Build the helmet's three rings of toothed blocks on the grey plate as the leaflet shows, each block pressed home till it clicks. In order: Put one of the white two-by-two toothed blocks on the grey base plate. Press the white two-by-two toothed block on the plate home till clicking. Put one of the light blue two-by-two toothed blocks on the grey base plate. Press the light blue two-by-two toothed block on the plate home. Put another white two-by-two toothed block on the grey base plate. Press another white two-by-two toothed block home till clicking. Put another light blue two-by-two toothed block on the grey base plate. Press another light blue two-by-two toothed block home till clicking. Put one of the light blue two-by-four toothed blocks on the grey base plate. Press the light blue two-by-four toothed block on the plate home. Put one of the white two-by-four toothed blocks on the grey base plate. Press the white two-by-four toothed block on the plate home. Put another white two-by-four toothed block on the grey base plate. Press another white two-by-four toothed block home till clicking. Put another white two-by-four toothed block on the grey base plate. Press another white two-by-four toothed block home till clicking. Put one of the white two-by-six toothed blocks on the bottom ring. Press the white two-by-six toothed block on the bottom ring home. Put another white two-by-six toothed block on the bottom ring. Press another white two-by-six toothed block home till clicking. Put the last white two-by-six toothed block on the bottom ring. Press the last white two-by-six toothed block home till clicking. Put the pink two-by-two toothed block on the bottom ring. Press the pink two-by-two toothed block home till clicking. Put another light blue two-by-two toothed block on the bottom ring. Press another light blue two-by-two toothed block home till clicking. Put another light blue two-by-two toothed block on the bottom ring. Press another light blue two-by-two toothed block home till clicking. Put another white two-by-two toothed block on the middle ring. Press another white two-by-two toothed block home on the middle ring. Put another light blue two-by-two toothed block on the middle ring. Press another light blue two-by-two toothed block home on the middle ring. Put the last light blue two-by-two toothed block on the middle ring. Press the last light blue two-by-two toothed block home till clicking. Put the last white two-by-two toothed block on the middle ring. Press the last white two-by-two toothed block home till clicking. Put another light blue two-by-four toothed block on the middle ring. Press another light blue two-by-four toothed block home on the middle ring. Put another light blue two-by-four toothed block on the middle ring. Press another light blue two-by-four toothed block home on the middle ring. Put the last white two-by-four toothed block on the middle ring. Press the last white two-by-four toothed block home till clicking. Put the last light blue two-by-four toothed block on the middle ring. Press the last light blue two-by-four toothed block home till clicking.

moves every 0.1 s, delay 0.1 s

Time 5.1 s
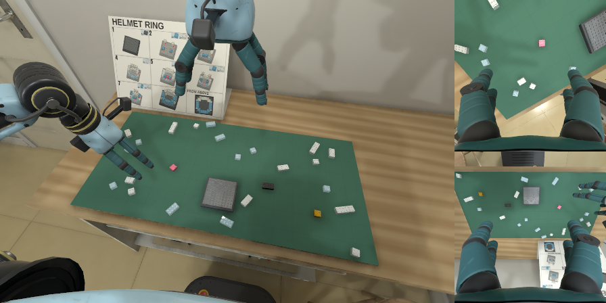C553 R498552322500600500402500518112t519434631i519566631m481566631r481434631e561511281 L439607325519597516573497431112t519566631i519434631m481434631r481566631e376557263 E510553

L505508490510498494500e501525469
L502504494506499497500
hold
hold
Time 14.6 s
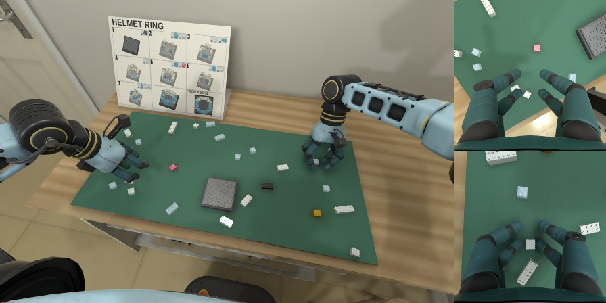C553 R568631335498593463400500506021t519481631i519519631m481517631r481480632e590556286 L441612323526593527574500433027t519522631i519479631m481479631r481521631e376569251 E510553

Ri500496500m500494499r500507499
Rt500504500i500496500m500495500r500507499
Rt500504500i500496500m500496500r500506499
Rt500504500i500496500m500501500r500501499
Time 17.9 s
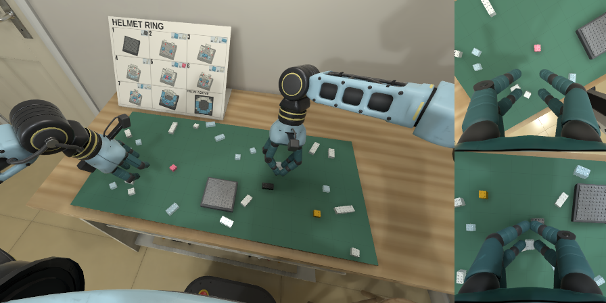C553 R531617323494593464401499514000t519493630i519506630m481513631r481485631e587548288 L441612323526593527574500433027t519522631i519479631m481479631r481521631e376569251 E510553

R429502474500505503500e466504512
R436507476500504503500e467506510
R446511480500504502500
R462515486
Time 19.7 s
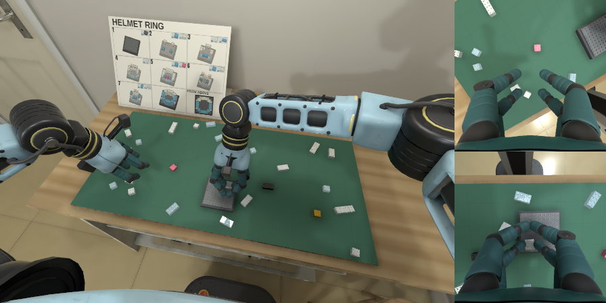C553 R500624312489593464402496521000t519493630i519506630m481513631r481485631e570553293 L441612323526593527574500433027t519522631i519479631m481479631r481521631e376569251 E510553

R503507503
R502505502
R501504500
hold
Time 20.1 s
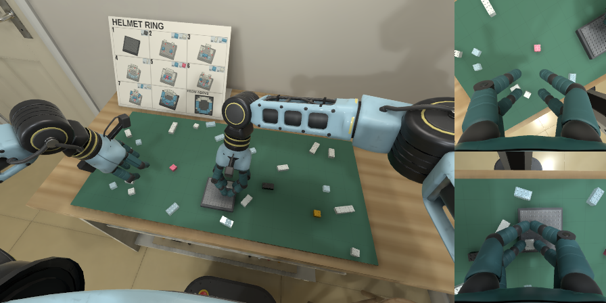C553 R501626313487593465402494521000t519493630i519506630m481513631r481485631e570554293 L441612323526593527574500433027t519522631i519479631m481479631r481521631e376569251 E510553

hold
hold
R501500499
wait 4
R501500499
hold
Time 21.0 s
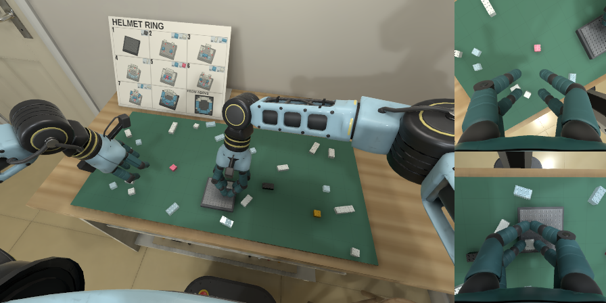C553 R501627314487593465402494521000t519493630i519506630m481513631r481485631e570555293 L441612323526593527574500433027t519522631i519479631m481479631r481521631e376569251 E510553

R501501499
hold
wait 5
Rt500498500i500501500m500498499r500502499
Rt500491501i500509501m500504500r500497500
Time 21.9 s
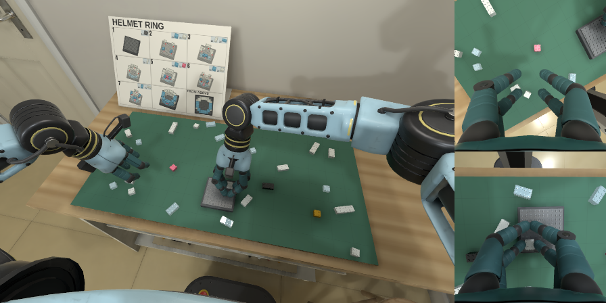C553 R501627314487593465402494521000t519493630i519506630m481513631r481485631e570555293 L441612323526593527574500433027t519522631i519479631m481479631r481521631e376569251 E510553

Rt500487501i500514501m500508500r500494500
Rt500488501i500513501m500508501r500494501
Ri500509500m500506500r500496500
Rr500498500
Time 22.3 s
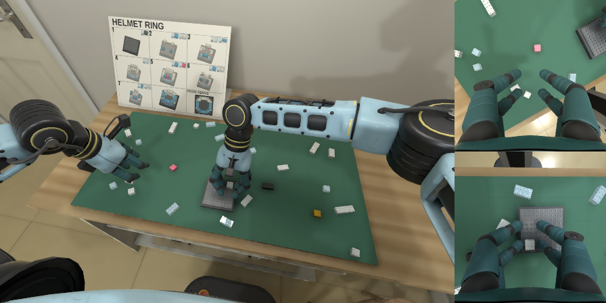C553 R501627314487593465402494521023t519480631i519519631m481520631r481480631e570555293 L441612323526593527574500433027t519522631i519479631m481479631r481521631e376569251 E510553

Rm500501500
hold
R501497499
R501494499
R502490498
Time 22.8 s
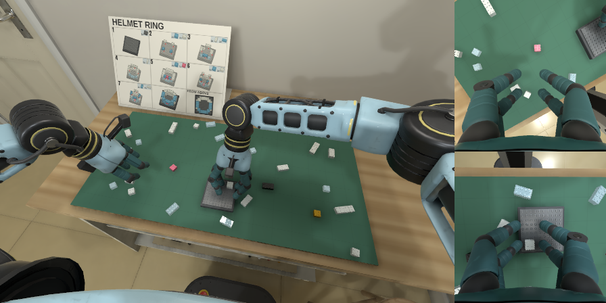C553 R501627314487593465402494521027t519478631i519522631m481522631r481479631e570555293 L441612323526593527574500433027t519522631i519479631m481479631r481521631e376569251 E510553

R504489498500499499500
R510491497499499497500
R516494497499499496500
R517499497499499496500
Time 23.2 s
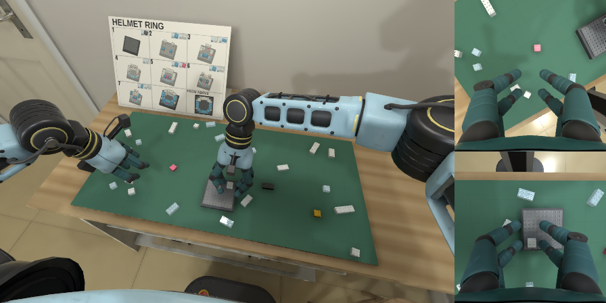C553 R503624313489593465402496520028t519478631i519522631m481522631r481478631e571553293 L441612323526593527574500433027t519522631i519479631m481479631r481521631e376569251 E510553

R513502498499499497500e502495500
R507505498e499500500
R503507499e496500501
R501510498e498505500
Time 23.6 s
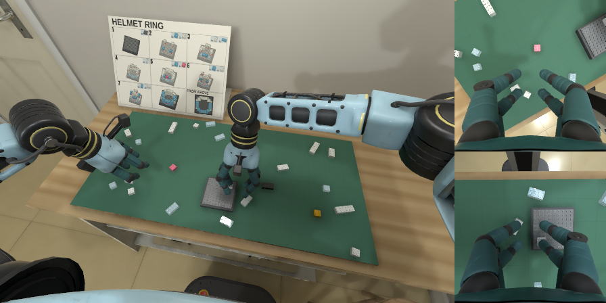C553 R506624313492593464402499519028t519478631i519522631m481522631r481478631e573552293 L441611323526593527574500433027t519522631i519479631m481479631r481521631e376569251 E510553

R500514497
R500515497
hold
Rm500503503
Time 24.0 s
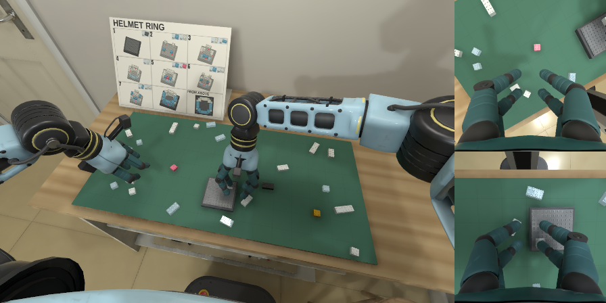C553 R506627314491593465402498519028t519478631i519522631m481519628r481478631e573553294 L441612323526593528574500433027t519522631i519479631m481479631r481521631e376569252 E510553

Rm500505504
Rm500506505
Rm500506506
R504507498m500507506
R504500498m500508506
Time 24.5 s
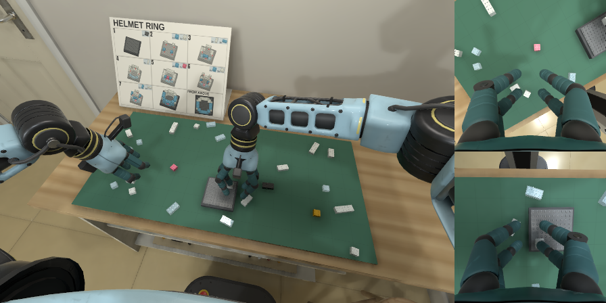C553 R506627314491593466402497519028t519478631i519522631m481518628r481478631e573553294 L441612323526593528574500433027t519522631i519479631m481479631r481521631e376569252 E510553

R509491498m500508506
R519482498m500508505
R534476497
R551478497m500498498e539483487
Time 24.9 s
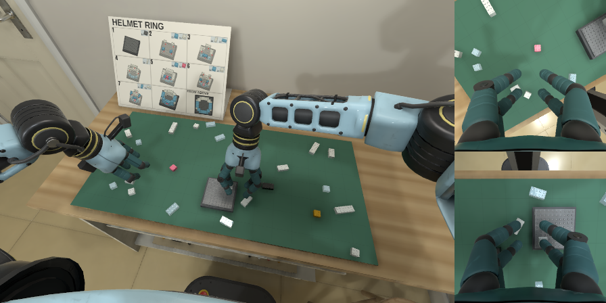C553 R508624312492593464402499519028t519478631i519522631m481525634r481478631e575552292 L441612323526593527574499433027t519522631i519479631m481479631r481521631e376569251 E510553

R563485498m500495497
R570493499
R573497500m500498498
R573502499m500499499e543499473
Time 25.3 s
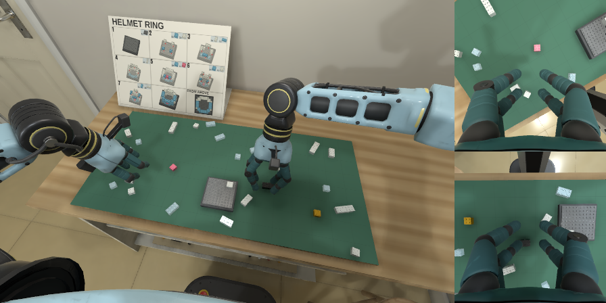C553 R527617312492593464402499519028t519478631i519522631m481523632r481478631e590547287 L441611323526593527574500433027t519522631i519479631m481479631r481521631e376569251 E510553

R573505499e539499472
R572508499e534499472
R569512499
R561515499
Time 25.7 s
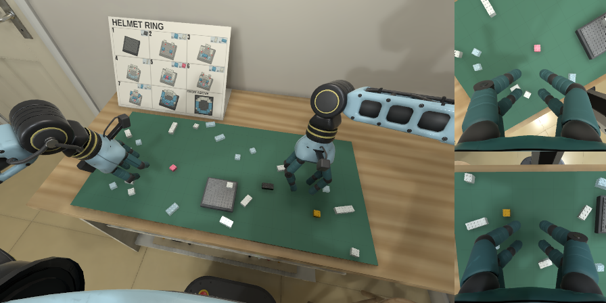C553 R550619312492593464402499519028t519478631i519522631m481522631r481478631e604547277 L441612323526593528574500433027t519522631i519479631m481479631r481521631e376569251 E510553

R547517499
R531517499
R517515499
R508511499
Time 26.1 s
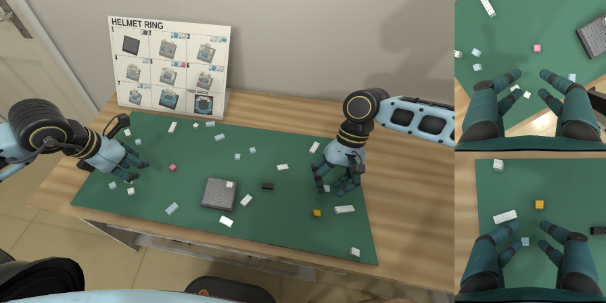C553 R568624312492593463402499519028t519478631i519522631m481522631r481478631e610549270 L441611323526593527574500433027t519522631i519479631m481479631r481521631e375569251 E510553

R503507499
hold
hold
hold
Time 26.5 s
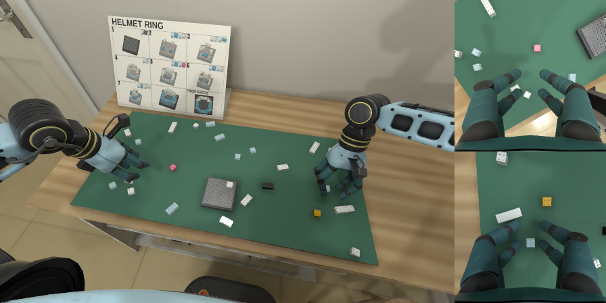C553 R570627312492593463402500519028t519478631i519522631m481522631r481478631e610550270 L441611323526593527574500433027t519522631i519479631m481479631r481521631e376569251 E510553

R500507500500499500500t500505500i500496500m500495500r500504500
R500512501i500495500r500505500
R500513501t500506500m500495500
R500508500t500506500i500495500m500494500r500505500
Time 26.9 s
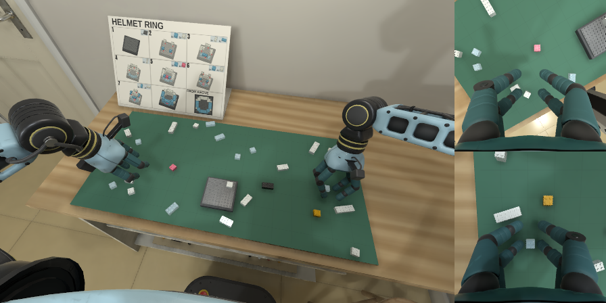C553 R570630312493593463402500518020t519482631i519519631m481518631r481482631e610551271 L441611323526593527574500433027t519522631i519479631m481479631r481521631e376569251 E510553

R501504499t500506500i500495500m500495500r500505500
Rt500506500m500495500r500505500
Rt500506500i500495500m500494500r500502500
Rt500506500i500495500m500499499r500499500
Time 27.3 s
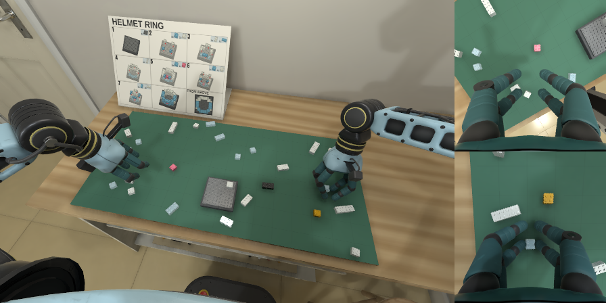C553 R570631313493593463402499518008t519490631i519514631m481515632r481485631e610552271 L441611323526593528574500433027t519522631i519479631m481479631r481521631e376569251 E510553

Rt500506500m500499499
Ri500495500
Ri500495500
R501501499i500495500m500499500
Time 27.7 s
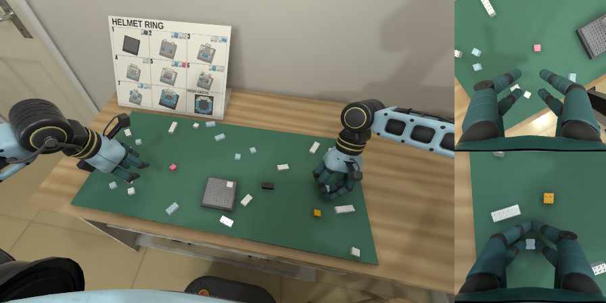C553 R570631313493593464402499518000t519495632i519509631m481515631r481485631e610552271 L441611323526593527574500433027t519522631i519479631m481479631r481521631e376569251 E510553

Rt500503498i500497498m500496499r500503499
R501500499t500505497i500495497m500494498r500505498
Rt500505498
hold
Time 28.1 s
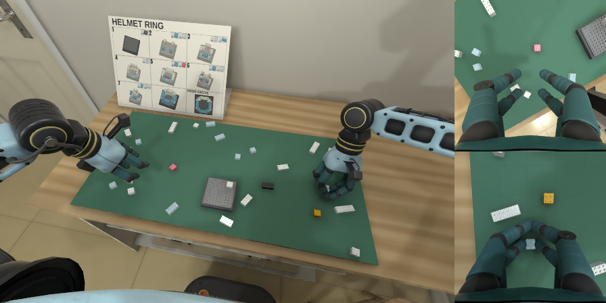C553 R570631313493593463402499518000t519496631i519508631m481515631r481486631e610552271 L441611323526593527574500433027t519522631i519479631m481479631r481521631e376569251 E510553

R501498499
R501496499
R499490498i500495498
R496484498e499491501
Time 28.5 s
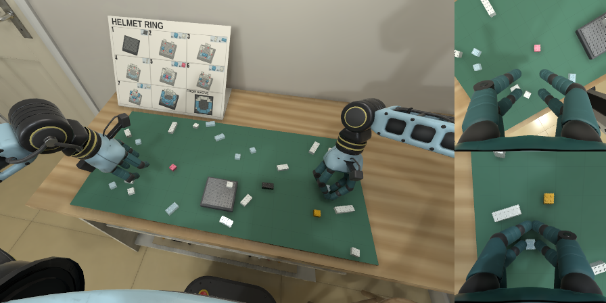C553 R570630313493593463402500518000t519496631i519509631m481515631r481486630e610552271 L441611323526593527574500433027t519522631i519479631m481479631r481521631e376569251 E510553

R485479497t500503498
R470477494i500496498
R453479491
R439481489e480491519
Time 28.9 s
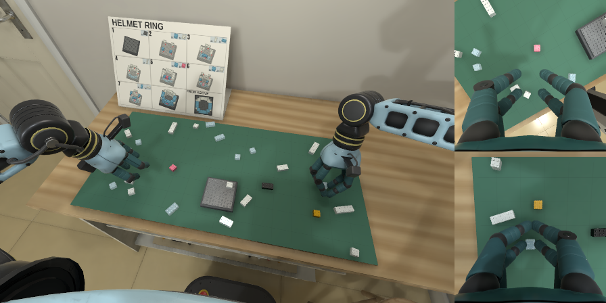C553 R563624312493593463402500518000t519496631i519509631m481515631r481486630e609549271 L441612323525593527574500433027t519522631i519479631m481479631r481521631e375569251 E510553

R430485488
R426489488
R424492487500501501500
R425496487t500502499e458502528
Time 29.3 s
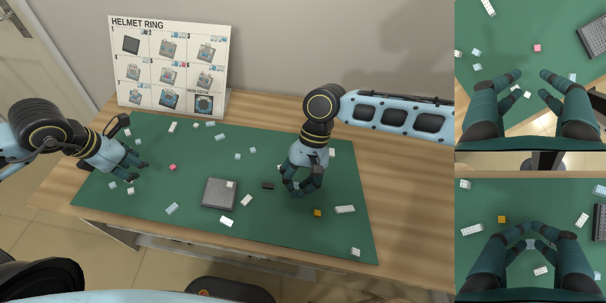C553 R541619308494593463402501518000t519496631i519509631m481515631r481486630e601546279 L441611323525593527574500433027t519522631i519479631m481479631r481521631e376569251 E510553

R424499486i500496498e455503526
R424502487e449504525
R429506487e449508521
R438510489e453510516
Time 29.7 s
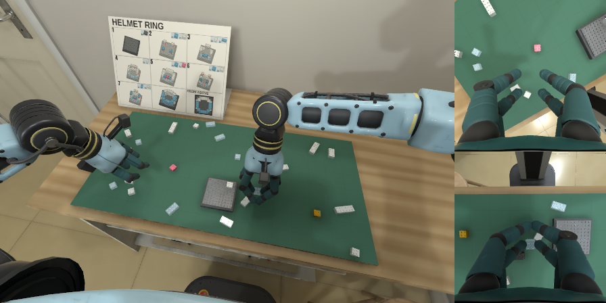C553 R515619304494593463402501519000t519496631i519509631m481515631r481486630e586548288 L441612323525593527574500433027t519522631i519479631m481479631r481521631e376569251 E510553

R453514491501501502500e462512511
R469516494e475509506
R484515497e485508503
R493512498e494507501
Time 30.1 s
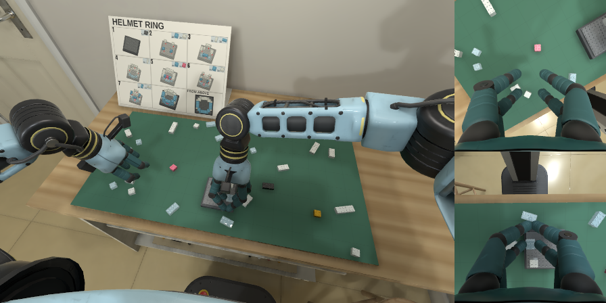C553 R500623302493593463402500519000t519496631i519509630m481515631r481486630e572551293 L441612323526593527574500433027t519522631i519479631m481479631r481521631e376569251 E510553

Ri500497499
R500503499
hold
Rt500502499
hold
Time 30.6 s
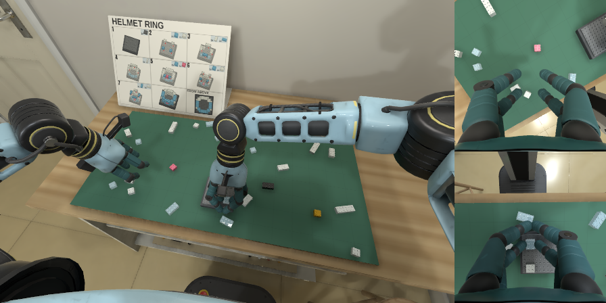C553 R499626302492593464402499519000t519496631i519509631m481515631r481486630e571552293 L441611323526593527574500433027t519522631i519479631m481479631r481521631e376569251 E510553

hold
R501501499500500501500
R501503499501500502500
hold
R501503499
hold
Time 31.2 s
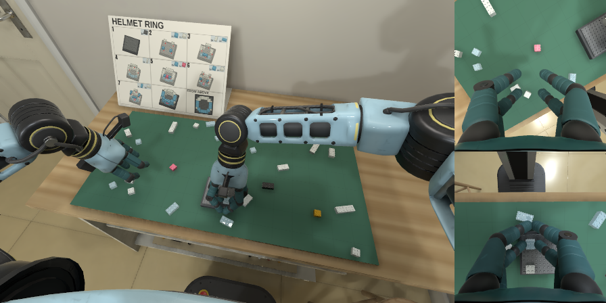C553 R499626302490593465402497519000t519496631i519509631m481515631r481486630e571552293 L441611323526593527574500433027t519522631i519479631m481479631r481521631e376569251 E510553

R501501499
hold
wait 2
R501500498500501500500
hold
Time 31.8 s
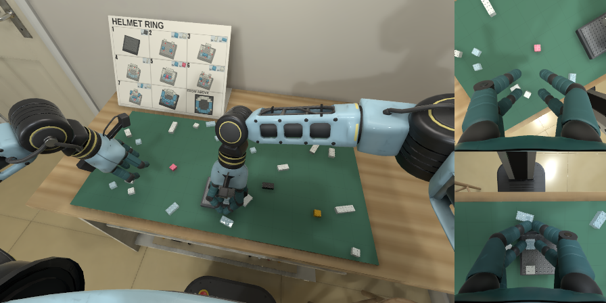C553 R499627302490593465402497519000t519496631i519509631m481515631r481486630e572553293 L441611323526593527574500433027t519522631i519479631m481479631r481521631e376569251 E510553

hold
R501500499
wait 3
Rt500500499i500499498m500496498r500503499
Rt500492500i500505500m500500499r500499500
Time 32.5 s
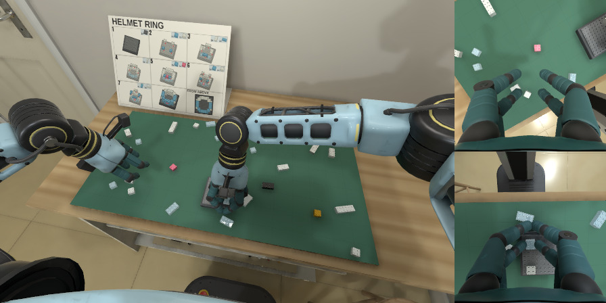C553 R499627302490593465402497520000t519496631i519509631m481515631r481486630e572553293 L441611323526593527574500433027t519522631i519479631m481479631r481521631e376569251 E510553

Rt500483501i500512501m500505500r500494501
Rt500482501i500514501m500507500r500492501
Rt500488500
Rt500496500i500505500r500496500
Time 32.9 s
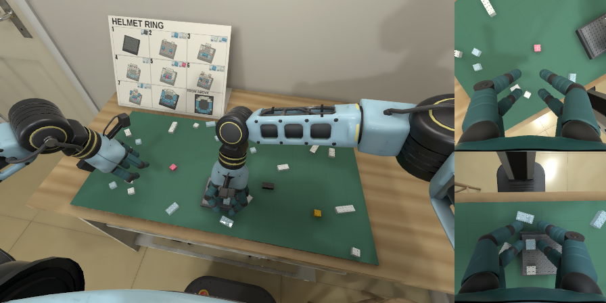C553 R499627302490593465402497520025t519479631i519520631m481519631r481481631e572553293 L441611323526593527574500433027t519522631i519479631m481479631r481521631e376569251 E510553

hold
hold
R501498499i500499500
R501496499
R502492499t500501500
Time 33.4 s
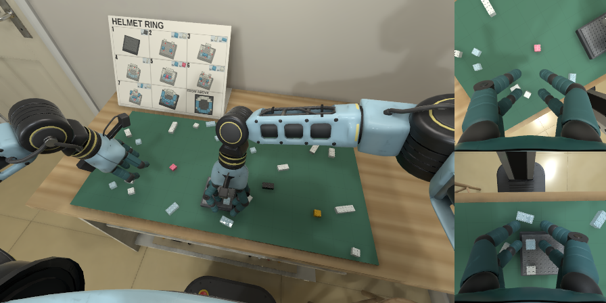C553 R499627302490593465402497520029t519477631i519523631m481522631r481478631e572553293 L441611323526593527574500433027t519522631i519479631m481479631r481521631e376569251 E510553

R503489498
R507489498499499499500
R513492497499499498500
R516497497499499498500
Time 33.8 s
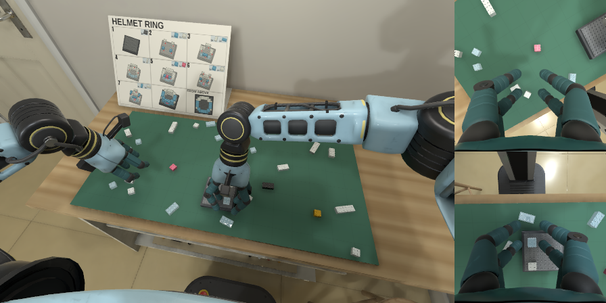C553 R500624302491593464402498520028t519478631i519522631m481522631r481478631e573551293 L441611323526593527574500433027t519522631i519479631m481479631r481521631e376569251 E510553

R514500497
R509504497
R505506498
R502510498
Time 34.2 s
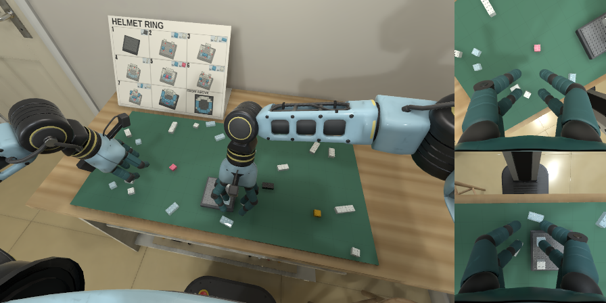C553 R504624301492593464402499519027t519478631i519522631m481522631r481478631e576551292 L441611323526593527574500433027t519522631i519479631m481479631r481521631e376569251 E510553

R500513498
R500514498500500499500m500500501
Rm500501502
R502512498
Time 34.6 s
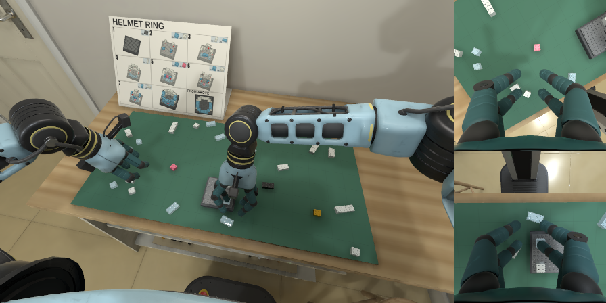C553 R504626302491593465402498519027t519478631i519522631m481519628r481478631e576552293 L441611323526593528574500433027t519522631i519479631m481479631r481521631e376569252 E510553

Rm500504504e495503501
Rm500505505
Rm500506506
Rm500507506
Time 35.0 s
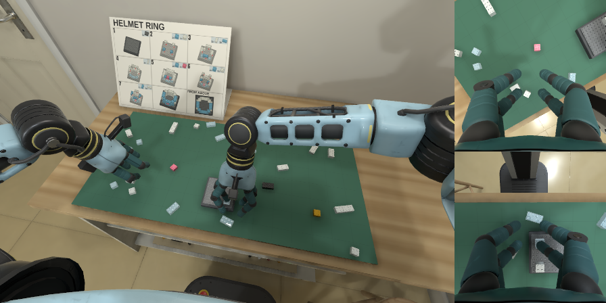C553 R503627302491593466402497519027t519478631i519522631m481518628r481478631e576552293 L441612323526593528574500433027t519522631i519479631m481479631r481521631e376569252 E510553

R504509498m500508506
R503502498m500509506
R506492497m500510506
R517482492497501498500
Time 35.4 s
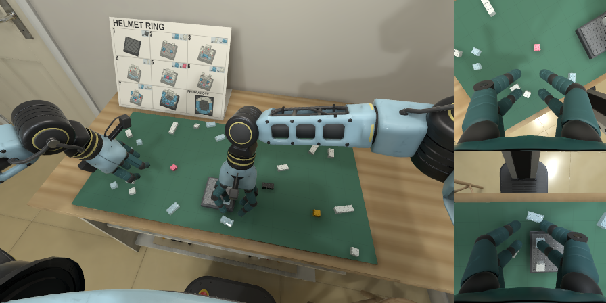C553 R504626302491594466402498519027t519478631i519522631m481520631r481478631e576552293 L441612323526593528574500433027t519522631i519479631m481479631r481521631e376569252 E510553

R532474485498503499500m500508504e531481489
R551474476499505499500m500500499
R567481470499506499500m500495497
R575489467499506499500
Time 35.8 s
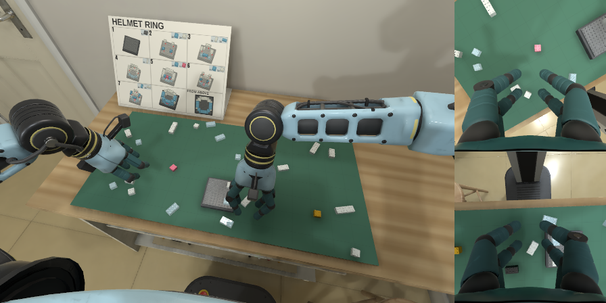C553 R515618296491593465403499523027t519478631i519522631m481527634r481478631e586547288 L441612323526593527574499433027t519522631i519479631m481479631r481521631e376569251 E510553

R578495467499506500500e569495446
R579500467499507500500m500498499e565498436
R579504466499507499500m500499499e559502428
R578508465499507499500e550507422
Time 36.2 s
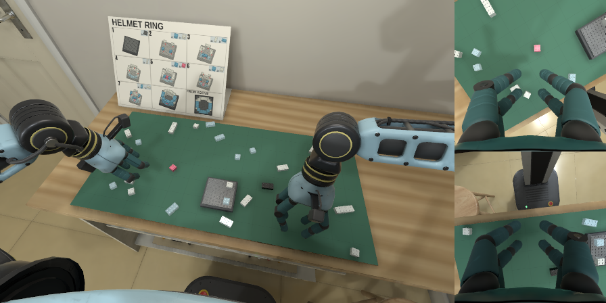C553 R541617285487593466405498531027t519478631i519522631m481522632r481478631e609544271 L441612323526593527574499433027t519522631i519479631m481479631r481521631e376569251 E510553

R576511466499506499500e540514418
R568515470499505499500e528515425
R557519475499505499500
R540520482
